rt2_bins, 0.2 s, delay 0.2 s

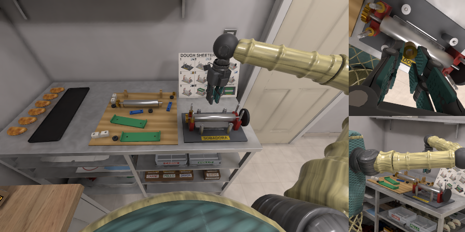R 571 -373 1081, 0 1 -100, -5 -100 -1, 20. Base. Head -19 45. Camera 127 -27 1498, 66 -23 -71, -32 -95 0

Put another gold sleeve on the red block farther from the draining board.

0 105 93 125 128 128 112 230 128 128 128 128 128
